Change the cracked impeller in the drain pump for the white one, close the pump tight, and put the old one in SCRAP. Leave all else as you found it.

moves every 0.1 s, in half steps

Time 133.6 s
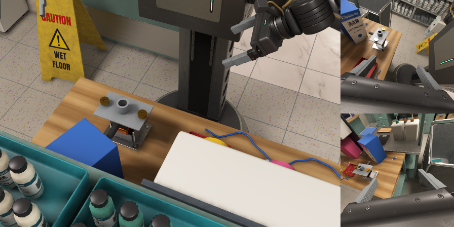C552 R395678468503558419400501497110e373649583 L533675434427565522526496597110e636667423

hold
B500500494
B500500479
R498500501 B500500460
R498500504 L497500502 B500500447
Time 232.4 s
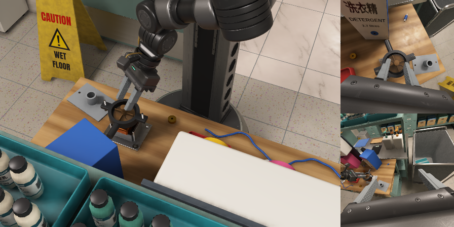C552 R384640492489558419401501514110e384611608 L464715420455585471446500584036e530621402

L492534493
L499524498
L501512502
hold
hold
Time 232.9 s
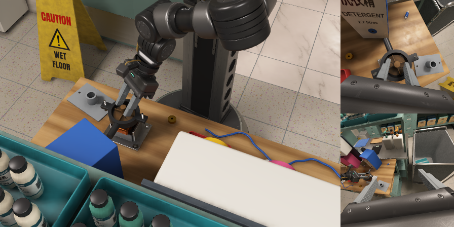C552 R385640492489558419401501514110e384611608 L463719420455584471446500584036e530626401

L500500500500500500464
hold
hold
L500498500
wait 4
L498490501
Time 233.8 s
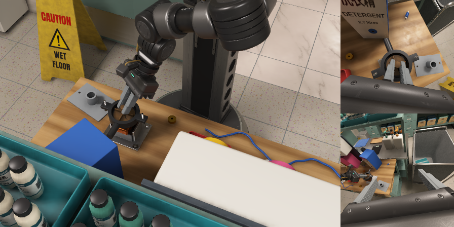C552 R385640491489558419401501514110e384611608 L463719419455584471446500584015e530626401

L498482501
L498474501
L498468501
hold
hold
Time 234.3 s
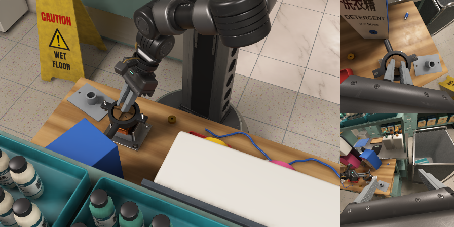C552 R385640491489558419401501514110e384611608 L463717419456585471446500584015e530623402

L500486503498500504500
hold
hold
L500478503
L501468502
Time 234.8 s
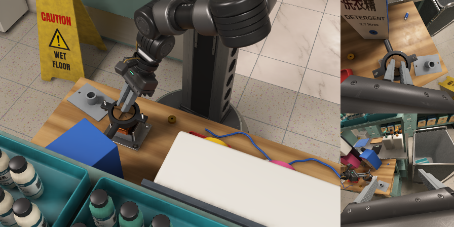C552 R384640491489558419401501514110e384611608 L463716419456585471446500584015e530623402

L501458502
L503454500
L516440498
L537460491500496500500
L564484474502490499500e550474489
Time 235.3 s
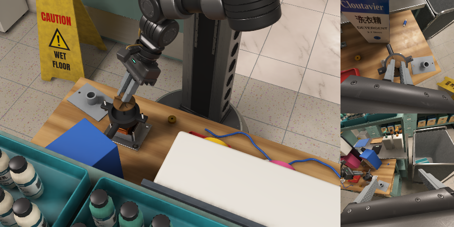C552 R385640492489558419401501514110e384611608 L466705419454584470445500584015e535615402

L593502459502482496500
L615504449500474497500
L625508449502468499500
L625514449502464499500e586498483
L625522449502464499500
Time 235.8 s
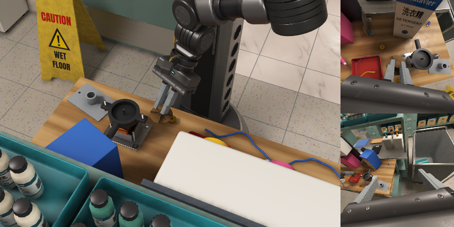C552 R385640492489558419401501514110e384611608 L493707407463585462428499570015e554613397

L618534449499464498500
L612548451497466500500
L591562460497472500500e569572484
L569570471498480501500e563584486
L539566484500488500500e535574490
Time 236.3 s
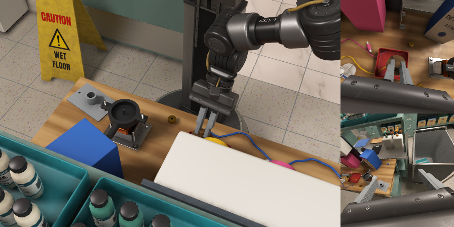C552 R385640492489558419401501514110e384611608 L518719397474584453413500549015e573626393

L518554493e515550493
L504532499e508530497
L500512500498500501500e504512499
Le500504497
hold
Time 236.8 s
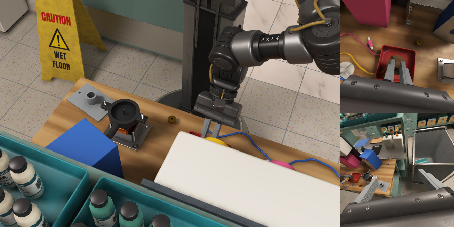C552 R384640492489558419401501514110e384611608 L520727396475584452412500547015e575633392

hold
hold
L491516495
L484534490
L485548491
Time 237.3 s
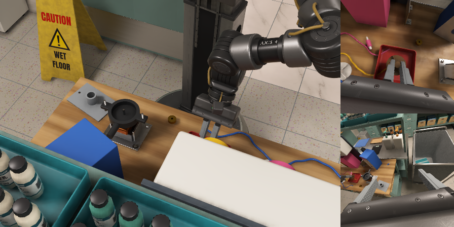C552 R385640492489558419401501514110e384611608 L518730395475584452412500547015e575636392

L493550495
L500542500500500500500
L501530502
L501516502
hold
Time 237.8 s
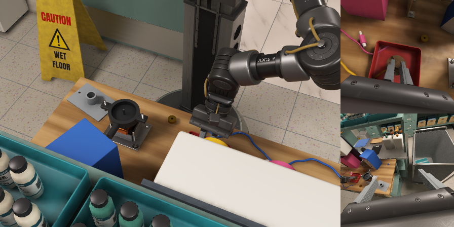C552 R385640492489558419401501514110e384611608 L518739395475584452412500547015e576645393

hold
hold
L500500500500500500521
hold
hold
hold
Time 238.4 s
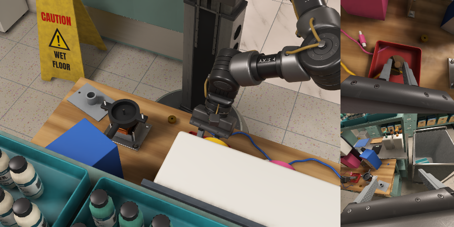C552 R385640492489558419401501514110e384611608 L518739394475584452411500547036e576645393

hold
hold
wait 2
L500474500
L506450501
L528436500500498500500
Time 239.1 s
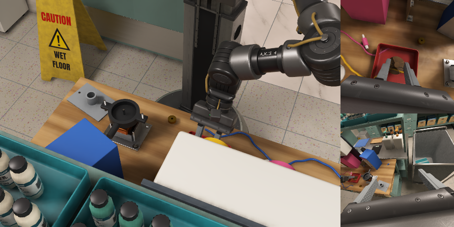C552 R385640491489558419401501514110e384611608 L518733394475584452412500547036e576641392

L561442500
L596456498500494500500e620484522
L623472497500492500500e662508542
L637490496502490499500e685522565
L638500497502490499500e690526591
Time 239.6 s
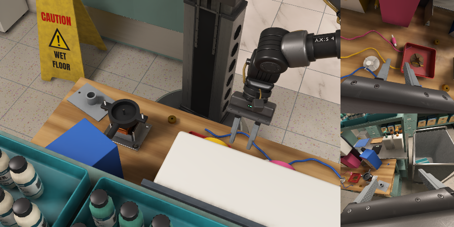C552 R385640491489558419401501514110e384611608 L545725394478585451409500541036e607638400

L622508500500492500500e673524608
L605514501500494500500
L576524499
L547530498
L523524497
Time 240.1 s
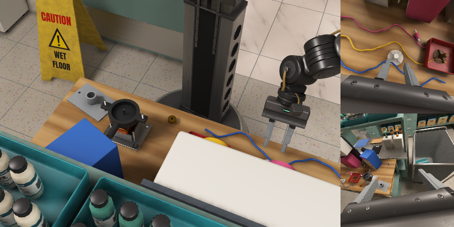C552 R385640492489558419401501514110e384611608 L566730394480585451408500538036e638643423

hold
hold
hold
hold
L493512482
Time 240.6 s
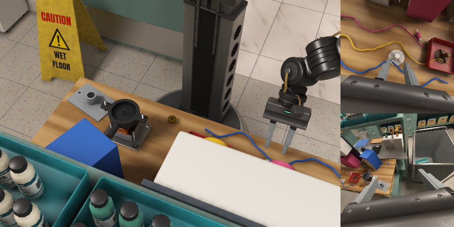C552 R385640492489558419401501514110e384611608 L566730394480585451408500538036e639643424

L486528463
L484538461
L489538473
L496532488
L499524498
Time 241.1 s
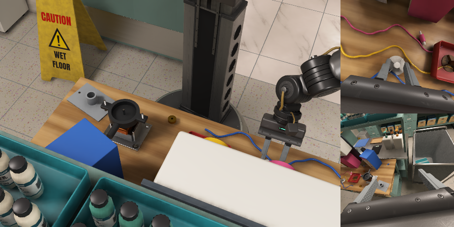C552 R385640491489558419401501514110e384611608 L563739387480585451408500538036e634646419

L501512502
L500504500
hold
L500500500500500500464
hold
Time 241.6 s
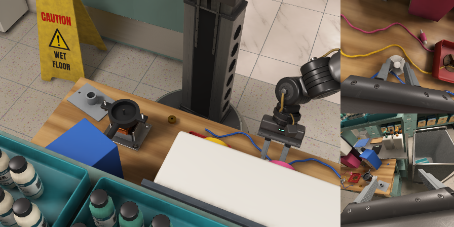C552 R385640491489558419401501514110e384611608 L563740387480585451408500538036e634646419

hold
hold
hold
hold
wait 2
L498478501
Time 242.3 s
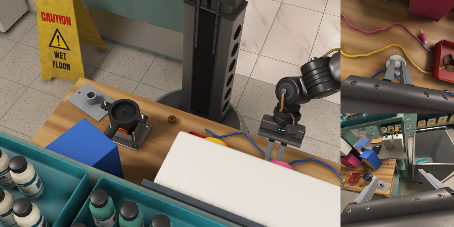C552 R385640492489558419401501514110e384611608 L563740387480585451408500538015e634646419

L494454502
L473426508500504500500
L450412517500510500500
L422416524502514499500e427456438
L401430530502516496500e383448411
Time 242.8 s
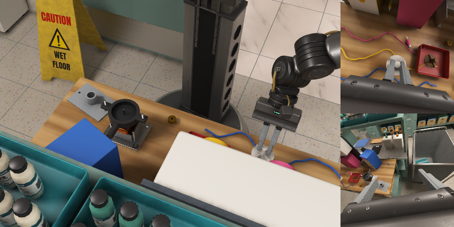C552 R385640492489558419401501514110e384611608 L555723390476585452410499543015e629641414

L385446533500520497500e357444404
L378460539502522499500
L376470540502524499500
L374470541502524499500
L377474542502524499500
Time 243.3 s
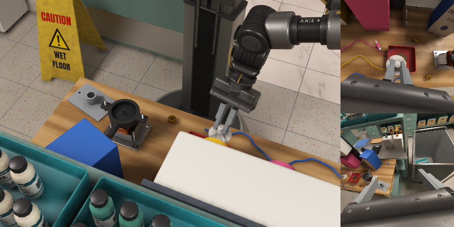C552 R385640492489558419401501514110e384611608 L525713399470586458419500559015e592628396

L373472543500526500500e358460483
L374474544500526500500e370462494
L376474543500526503500e378470505
L376476543500524503500
L376478543500522503500
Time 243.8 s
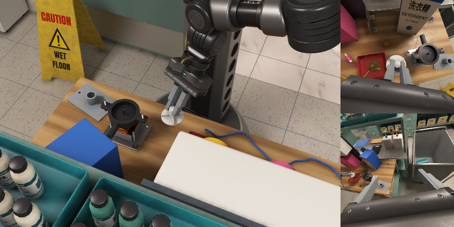C552 R385640492489558419401501514110e384611608 L494707410461585465434500575015e559620394

L377484542498520501500
L380492539498518501500
L395508535500514503500
L417522528500510503500e434524517
L451534516500506503500e459528510
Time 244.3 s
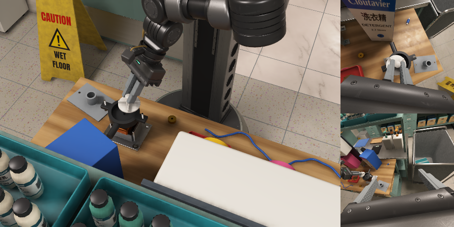C552 R384640492489558419401501514110e384611608 L466707419456585471445500583015e536622399

L478536505
L496526501
hold
hold
hold
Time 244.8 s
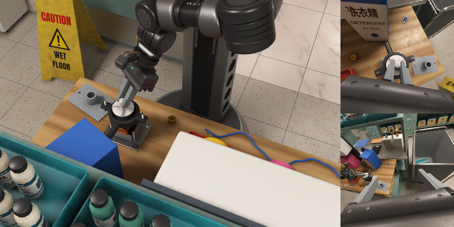C552 R385640491489558419401501514110e384611608 L463712420455584471446500584015e533626400

L502502499
L502506499
L502508499
L501508502
L501508502
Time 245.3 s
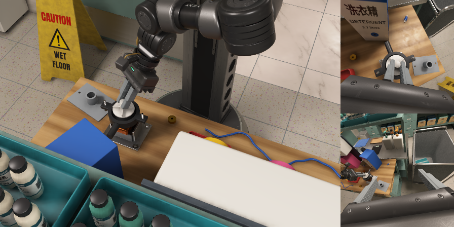C552 R385640491489558419401501514110e384611608 L464713420455584471446500584015e533627400

L500506500
hold
L500502500
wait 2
L500508500
L500514500500500497500
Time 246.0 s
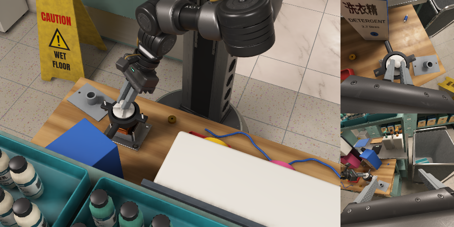C552 R385640492489558419401501514110e384611608 L463714420455584471446500584015e533628400

L500522500502500496500
L500528500503500495500
L500530500
L500528500
L500528500
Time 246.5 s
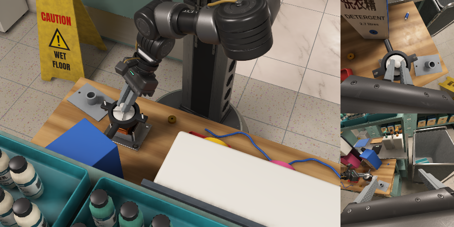C552 R385640492489558419401501514110e384611608 L463717420456585471445500584015e532631400

L500528500
L500528500
L500526500
hold
L500528500503500495500
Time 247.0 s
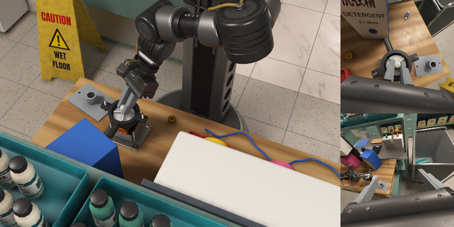C552 R385640492489558419401501514110e384611608 L463719420455584470445500584015e532633399

hold
hold
L500518500503502498500
L500510500
L500502500502500499500
L500494500500500500500
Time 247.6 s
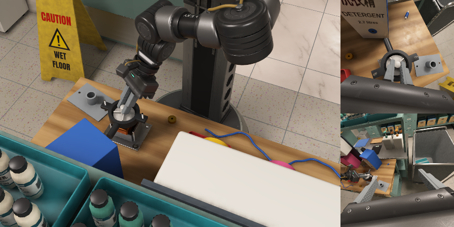C552 R385640492489558419401501514110e384611608 L463719420455585471446500584015e533633399

L500492500
hold
hold
L501498502500500500500
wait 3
L500500500
hold
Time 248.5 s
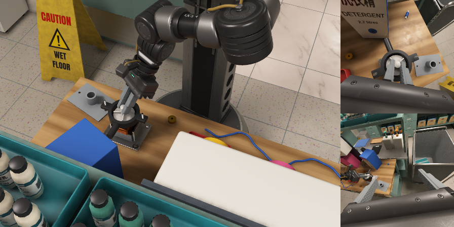C552 R385640492489558419401501514110e384611608 L463719420456585471446500584015e533633399

hold
hold
L500500500500500500521
hold
hold
L501500502
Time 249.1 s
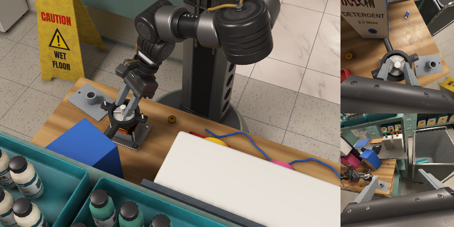C552 R385640492489558419401501514110e384611608 L463719419455585471446500584036e533633399

hold
hold
L500496500
L500476500498500501500
L498454501
L492444512498502501500
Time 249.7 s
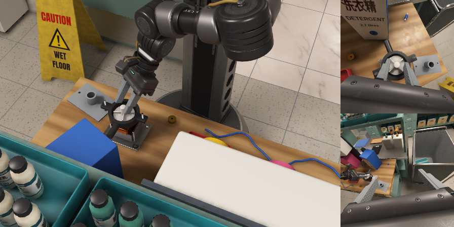C552 R385640491489558419401501514110e384611608 L463715420455584471446500584036e533629400

L481450528500504500520
L461472551500508500500
L444494570500514500500
L433520586500518500500
L433534589498520501500e418532545
